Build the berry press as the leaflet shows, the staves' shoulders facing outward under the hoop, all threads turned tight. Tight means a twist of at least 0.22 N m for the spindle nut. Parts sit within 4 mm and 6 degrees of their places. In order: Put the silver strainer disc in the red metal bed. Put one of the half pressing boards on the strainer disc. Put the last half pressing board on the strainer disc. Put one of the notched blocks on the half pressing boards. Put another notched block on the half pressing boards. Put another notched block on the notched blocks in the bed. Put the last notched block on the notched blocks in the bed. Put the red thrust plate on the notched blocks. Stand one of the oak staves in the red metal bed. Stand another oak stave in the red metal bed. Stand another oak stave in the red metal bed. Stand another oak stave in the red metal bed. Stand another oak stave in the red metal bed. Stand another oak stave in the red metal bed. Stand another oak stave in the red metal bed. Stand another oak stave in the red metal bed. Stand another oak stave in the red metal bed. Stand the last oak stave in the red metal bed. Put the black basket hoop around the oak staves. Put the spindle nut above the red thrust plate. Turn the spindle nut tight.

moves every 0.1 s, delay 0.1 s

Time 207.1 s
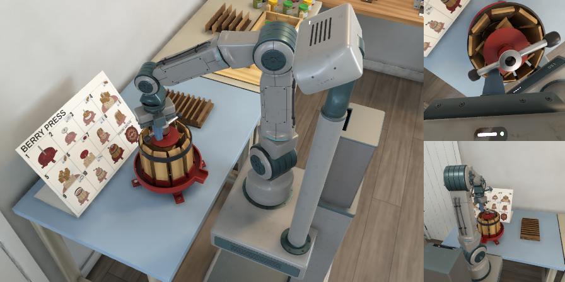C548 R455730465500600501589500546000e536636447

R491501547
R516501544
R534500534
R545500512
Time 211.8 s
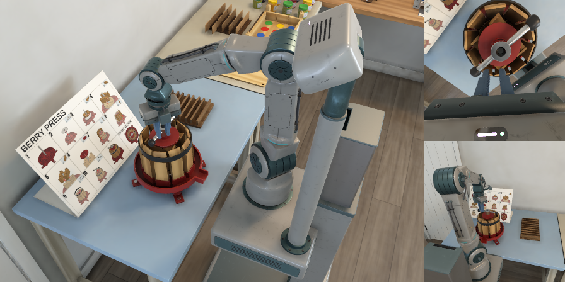C548 R461724463500600500589500545028e540636439

R501461500500499500534e506502484
R500472500500500500513
R500486500
R500496500
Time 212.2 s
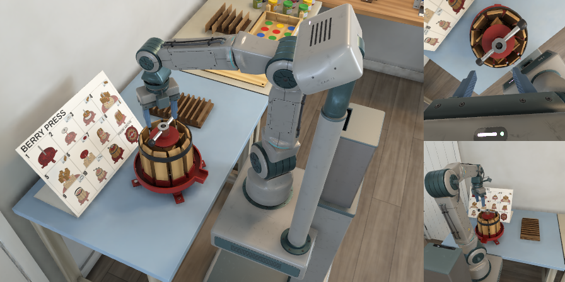C548 R462710463499600501589501545070e543636433

hold
hold
hold
hold
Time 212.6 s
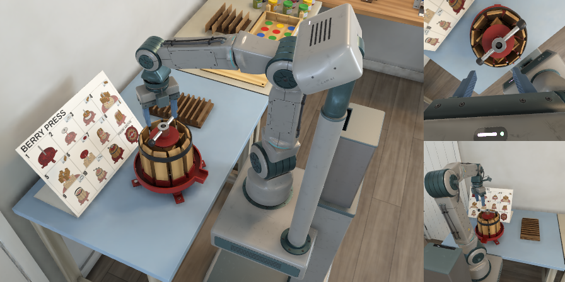C548 R462710463499600501589500545070e543636433

hold
hold
hold
hold
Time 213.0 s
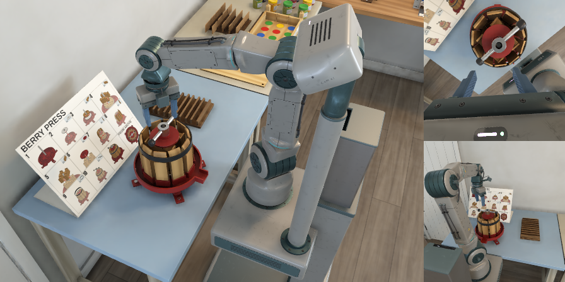C548 R462710463499600501589500545070e543636433

done
